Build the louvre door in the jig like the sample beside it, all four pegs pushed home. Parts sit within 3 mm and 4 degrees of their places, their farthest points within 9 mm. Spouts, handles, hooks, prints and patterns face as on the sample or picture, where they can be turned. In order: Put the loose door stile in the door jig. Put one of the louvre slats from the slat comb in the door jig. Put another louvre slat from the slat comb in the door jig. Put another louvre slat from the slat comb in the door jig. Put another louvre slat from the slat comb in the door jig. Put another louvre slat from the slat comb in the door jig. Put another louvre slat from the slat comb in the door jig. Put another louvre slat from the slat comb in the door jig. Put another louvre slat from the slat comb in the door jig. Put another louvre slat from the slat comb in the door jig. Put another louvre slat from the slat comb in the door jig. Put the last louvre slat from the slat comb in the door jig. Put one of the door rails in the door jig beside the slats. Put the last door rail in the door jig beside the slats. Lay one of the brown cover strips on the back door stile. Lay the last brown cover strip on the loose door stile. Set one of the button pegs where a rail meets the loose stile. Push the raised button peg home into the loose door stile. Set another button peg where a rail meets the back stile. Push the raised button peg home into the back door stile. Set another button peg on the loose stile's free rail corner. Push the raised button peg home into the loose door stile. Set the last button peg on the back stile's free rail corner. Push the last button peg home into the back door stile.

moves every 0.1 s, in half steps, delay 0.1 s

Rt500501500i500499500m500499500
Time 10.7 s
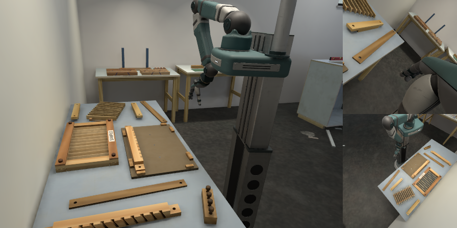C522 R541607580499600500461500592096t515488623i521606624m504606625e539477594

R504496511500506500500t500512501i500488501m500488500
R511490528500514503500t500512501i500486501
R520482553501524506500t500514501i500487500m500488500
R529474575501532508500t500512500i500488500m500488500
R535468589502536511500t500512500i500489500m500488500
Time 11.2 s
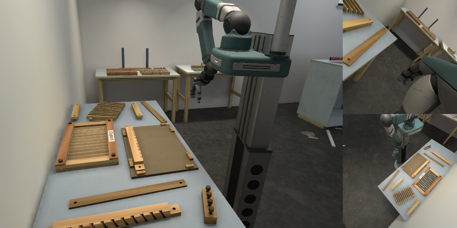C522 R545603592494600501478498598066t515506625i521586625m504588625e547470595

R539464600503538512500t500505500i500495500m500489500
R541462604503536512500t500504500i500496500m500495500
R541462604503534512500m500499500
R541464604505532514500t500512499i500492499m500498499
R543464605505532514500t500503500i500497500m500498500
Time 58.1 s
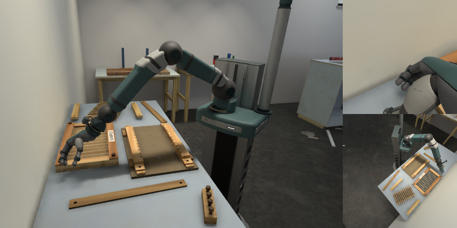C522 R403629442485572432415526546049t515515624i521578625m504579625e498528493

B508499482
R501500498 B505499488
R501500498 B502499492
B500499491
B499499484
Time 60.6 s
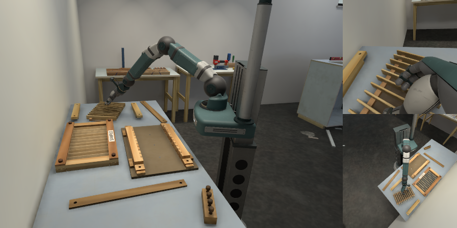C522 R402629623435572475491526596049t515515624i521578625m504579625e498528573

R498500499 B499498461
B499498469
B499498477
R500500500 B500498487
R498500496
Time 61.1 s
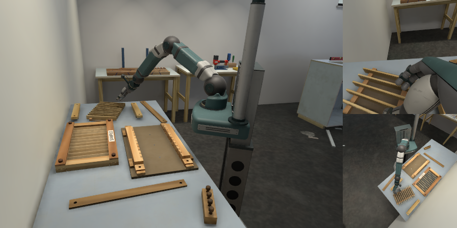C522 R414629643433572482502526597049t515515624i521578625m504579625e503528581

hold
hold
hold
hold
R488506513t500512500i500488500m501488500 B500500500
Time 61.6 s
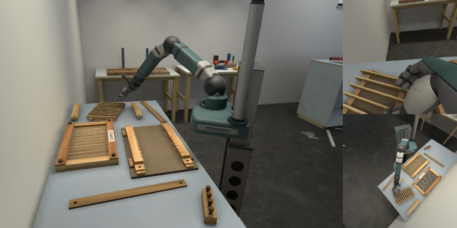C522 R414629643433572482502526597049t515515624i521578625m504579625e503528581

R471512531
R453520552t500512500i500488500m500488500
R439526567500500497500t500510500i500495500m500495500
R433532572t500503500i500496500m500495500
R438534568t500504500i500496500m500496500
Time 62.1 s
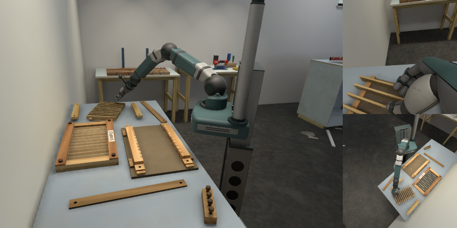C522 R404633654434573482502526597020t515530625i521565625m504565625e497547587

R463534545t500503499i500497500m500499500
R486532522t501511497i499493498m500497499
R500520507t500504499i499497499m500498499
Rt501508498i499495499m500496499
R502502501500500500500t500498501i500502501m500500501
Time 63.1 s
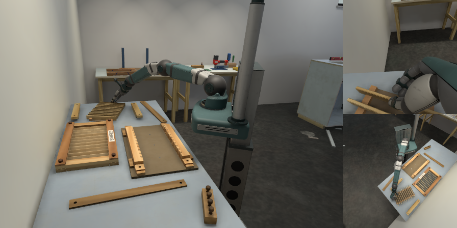C522 R397640661434573482503526597013t515533624i521561625m504561625e495562589

hold
R500510500498500499500
R500520500498500496500
R500524500
R500522500
hold
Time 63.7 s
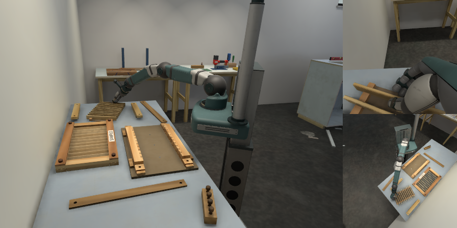C522 R397645661435574482503527596013t515533625i521561625m504561625e494566589

R501506498
R501502498500500500500
hold
R500502500
Rt500502500i500499500m500499500
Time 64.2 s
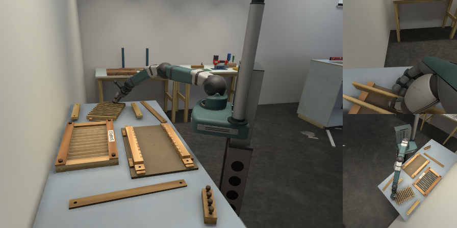C522 R397645661435574482503526596013t515533625i521561625m504561625e494566589

Rt500506500i500495500m500495500
hold
Ri500495500m500495500
Rt500500499i500495500m500495500
Ri500495500m499500500
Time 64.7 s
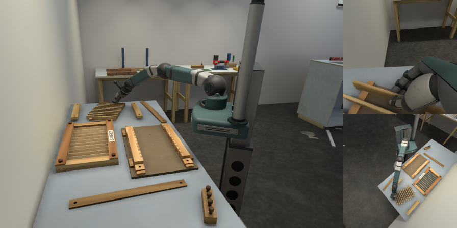C522 R397645661435574482503527596004t515536625i521555626m504555626e494566589

Rt500504499i500499500m500500499
Rt501510498i499498499m500499499
Rt502514496i499496497m500497499
Rt501515496i499493497m500496499
Rt501513496m500495498
R500492503
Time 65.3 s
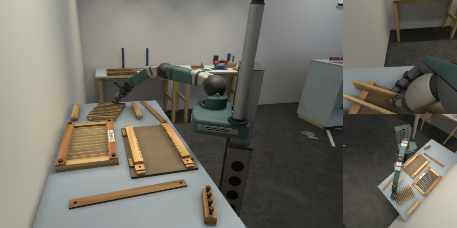C522 R397645661435574482503527596002t515538625i521554625m504555625e494566589

R499480504
R499458504
R500438500
R502430484499500502500
R505436461494502501500
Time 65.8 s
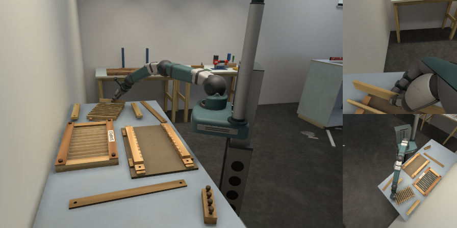C522 R397634661435574482503527596002t515538625i521554625m504555625e495557588

R508456430490504503500
R511480406488506503500
R512496388485506504500
R513500384483506502500
R511502383483504502500
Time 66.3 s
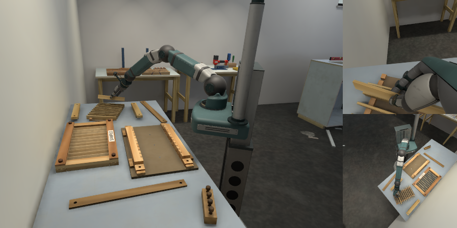C522 R400628641432569477506536593002t515538625i521554625m504555625e497535579

R511502383483504502500
R510502384484504501500
R510500384483504500500
R511500383483504500500
R511500383484502501500
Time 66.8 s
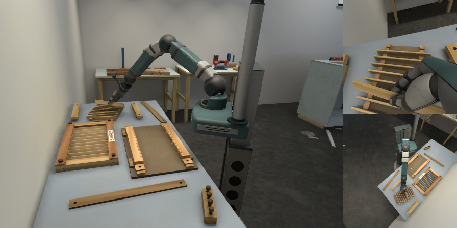C522 R403628608429564470509551586002t515538625i521554625m504555625e497523567

R510500387486502499500
R510500394486502499500
R507500415488500499500
R503500440493500500500
R501502466496500499500
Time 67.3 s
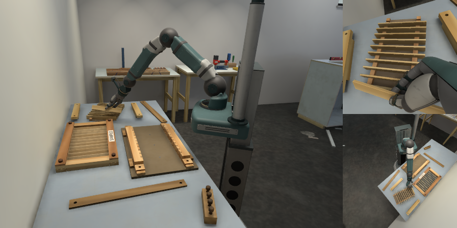C522 R406628586429561465510559580002t515538625i521554625m504555625e498516557

hold
hold
hold
B499500499
B490500492
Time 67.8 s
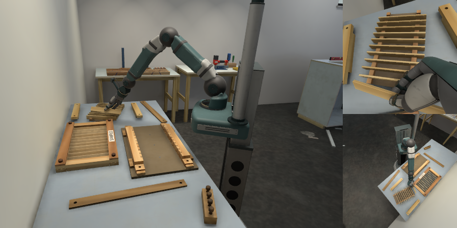C522 R406628584429560464511560579002t515538625i521554625m504555625e498516556

B476500481
R504496501 B460501466
B448502455
R503498502 B442503451
B442503453
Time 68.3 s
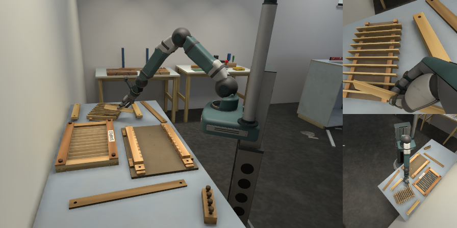C522 R432628596425560472519560578002t515538625i521554625m504555625e521516559

B449503458
B460502468
B475501480
R497502500 B489501495
R496502499t500512496 B494501509
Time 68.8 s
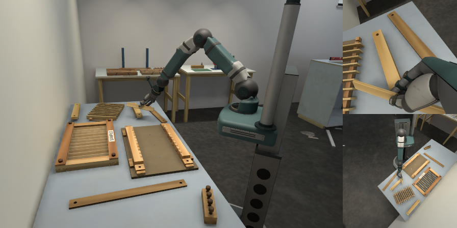C522 R457628605423560480527560576002t515538625i521554625m504555625e542516560

B490501523
B481500536
R504496495 B473500548
B467499558
B462498567
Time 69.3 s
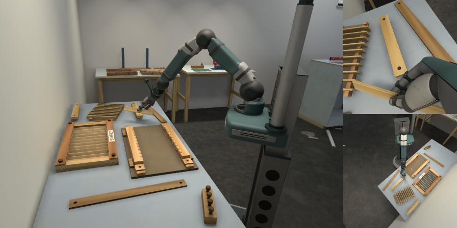C522 R456628581426560470517560578002t514538625i521554625m504555625e546516547

R501498498 B458498575
B455497579
B453497583
R500500500 B453497584
B453497583
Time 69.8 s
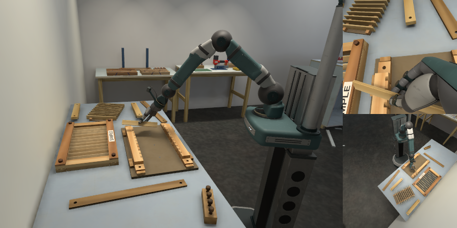C522 R467628530437560451495560580002t514538625i521554625m504555625e563516522

B455497581
B457497576
B461497568
B466498559
B473498548
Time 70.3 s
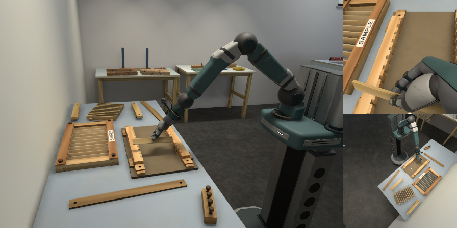C522 R489628487452560436475560576002t514538625i521554625m504555625e583516503

R499502502 B480499535
B486499523
R499502502 B493499509
R499500502
hold
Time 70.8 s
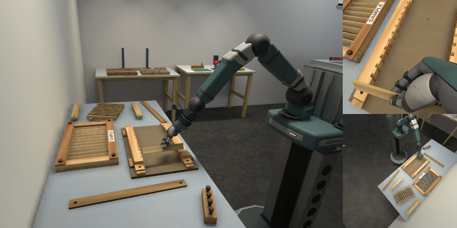C522 R497628476457560433469560574002t514538625i521554625m504555625e590516499

hold
hold
hold
hold
R495504514498504499500 B500500500
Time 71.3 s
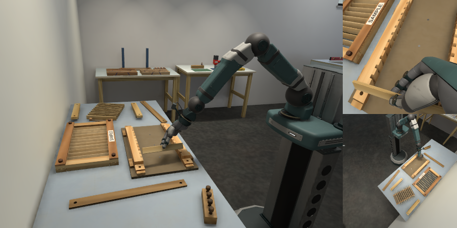C522 R497628476456560433469560574002t514538625i521554625m504555625e590516499

R491510528498508496500
R486518542498514493500
R483524545498516493500
R489526527496510495500
R498522506498504499500
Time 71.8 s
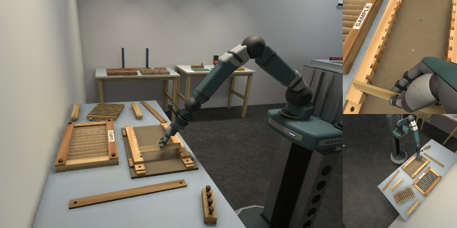C522 R494634485453561436480563575002t514538625i521554625m504555625e587520502

R501516496
R501506498
Rt500511496m501494497
hold
hold
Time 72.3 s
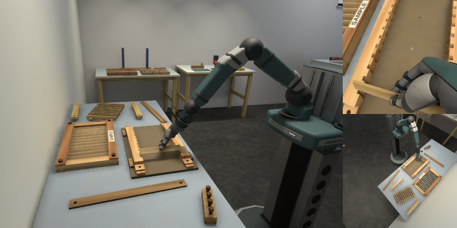C522 R494635484453561436479563575002t514538624i521554625m504555625e586521502

R501500498498502503500
R504502498495504506500
R507508498496504505500
R508512496
R505514494500498497500
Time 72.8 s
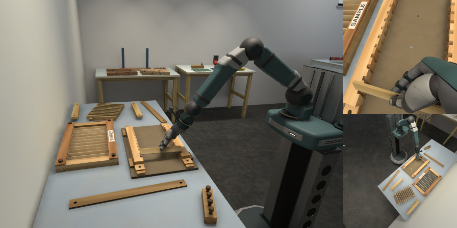C522 R495636484450558436479564574002t514538624i521554625m504555625e586521502

R502514491501498496500
R501518488501498496500
R502522484501498496500
R502524481500498497500
R503524482
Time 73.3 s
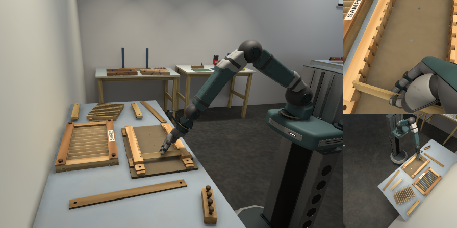C522 R496641480453560435480564574002t514538625i521554625m504555625e584524500

R504516488
R502506494
hold
hold
Rt500506498i500497499m500498499
Rt500501500i500500501m500501500
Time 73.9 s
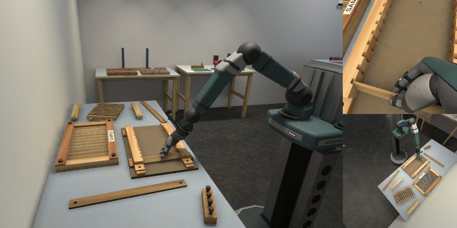C522 R496643479453560435480564574002t514537625i521554625m505555625e583525499

Rt500498500i500502500m500502500
Rt500496500i500504500m500505500
Rt500496499i500507500m500505500
Rt500497500i500504500
Rm500506501
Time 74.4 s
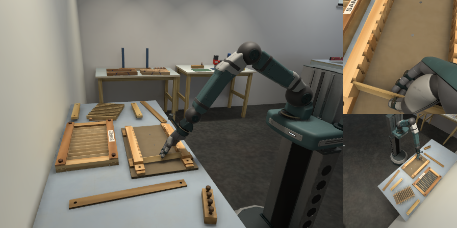C522 R496643479453560435480564574011t514532624i521560626m505556624e583525499

Rm500507501
R500494503m500507502
R497478510m500508503
R494454515502500501500
R492428511i500501500m500500501
R471430505505492504500t501501500m499497500
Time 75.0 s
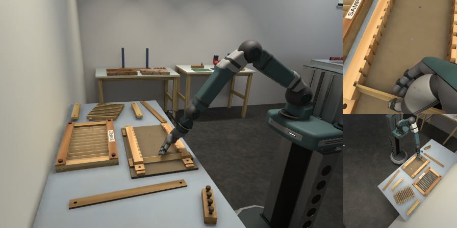C522 R495634481453560436480564574015t514532625i521560626m505564626e587520501

R432456501513480510500m499497499
R400486497518472516500
R388500495520470517500
R390502497521470519500
R391502498521470519500
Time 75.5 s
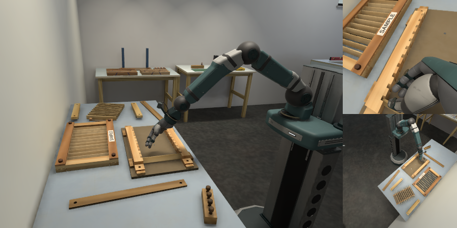C522 R475629480459564435459551576013t515533625i521560626m504561625e580531501

R391502498520472520500
R397502497521474519500
R414500498520478517500
R437500500515484514500
R462500501508492509500
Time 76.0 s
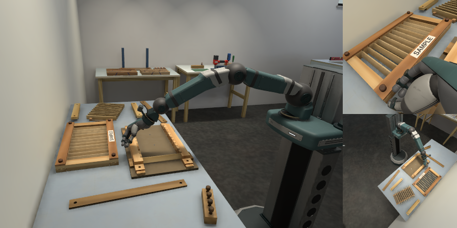C522 R451629480465570438436530571013t515533625i521560626m504561625e571554501

hold
hold
hold
hold
R500500500500500500500 B505500494
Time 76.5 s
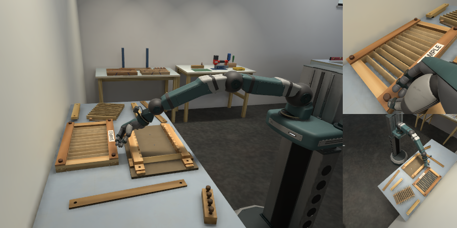C522 R447629480464570439434527570013t515533625i521560626m504561625e571557501

B513500484
B524499471
R496504502 B534499460
B543498450
R497502500 B550497441
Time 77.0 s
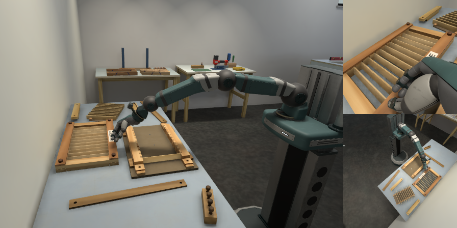C522 R432629501458570443442527577013t515533625i521560626m504561625e557557509

R498502503 B556497432
B562496427
B566495422
B568495418
R500500503 B569495418
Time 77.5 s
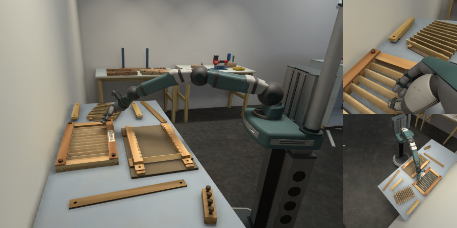C522 R408629553445571455462527588013t515533625i521560626m504561625e528557534

B568495419
B566495421
B562495426
B557496432
B550497441
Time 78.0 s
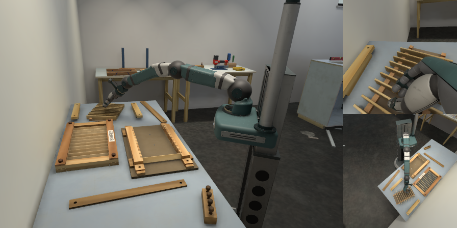C522 R396630624434571473491527596013t515533625i521560626m504561625e507557566

R501498498 B543497451
B534498460
R501498498 B524499472
R501498496 B514499485
R499498494
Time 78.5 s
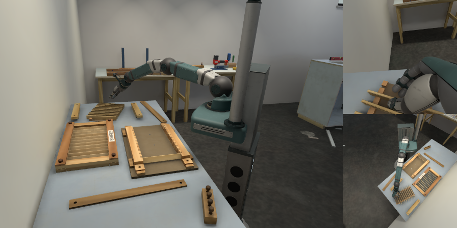C522 R396630654432571482503527596013t515533625i521560626m504561625e499557583

hold
hold
hold
hold
hold
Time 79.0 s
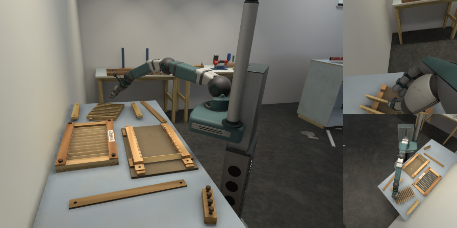C522 R396629654431570482503527596013t515533625i521560626m504561625e499558583

hold
hold
hold
R500512500
R501526498
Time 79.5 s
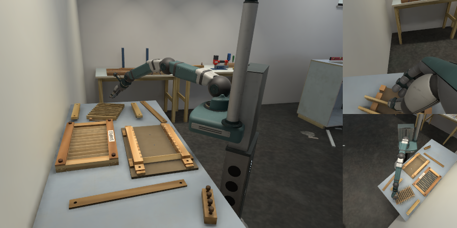C522 R397630655431570482503527596013t515533625i521560626m504561625e499558583

R501540498500498497500
R501544498
R500540500
R500528500
R500514500
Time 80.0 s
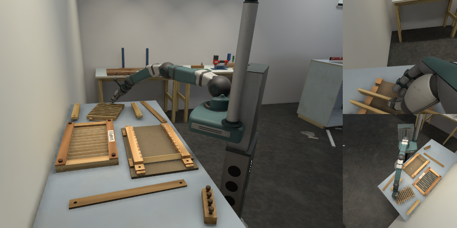C522 R397640655432571481502527596013t515533625i521560626m504561625e498565583

hold
hold
R502510501
R503520500
R501526498
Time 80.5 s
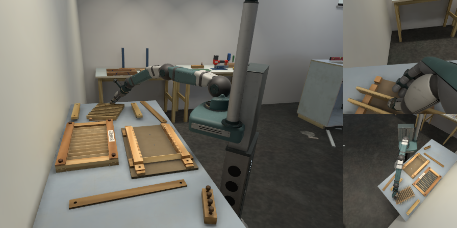C522 R397642655432571481502527596013t515533625i521560626m504561625e498567584

R500522500
hold
hold
R500502500
hold
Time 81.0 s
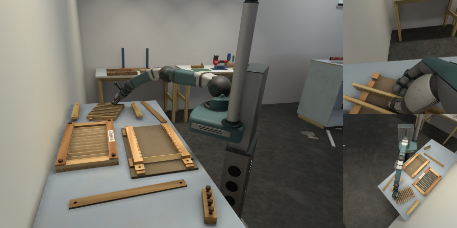C522 R397645655432571482502527596013t515533625i521560626m504560625e498570584

Rm500501501
Rt500506500i500494500m500496501
hold
Rt500507500i500494500m500495500
Rt500501500i500494500m500494500
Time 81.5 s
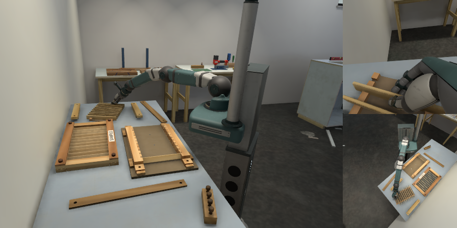C522 R397645655432571482502527596004t515537625i521555626m504556626e498570584

Rt500504498i500498499m500499499
Rt501509496i500495497m500498498
Rt501515495i499494497m500497498
Ri499493497
R500498500t501510497i499495498m500497499
R500488503i500495498
